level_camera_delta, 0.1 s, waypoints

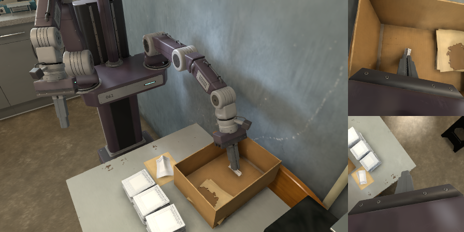R -360 495 584, 5 93 -37, -99 0 -15, 0. L 216 691 566, 21 90 -38, -88 0 -48, 2. Camera 726, -1 63 78, 100 1 0

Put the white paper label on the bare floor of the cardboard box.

R499500500500500500500 L501511499500500500499
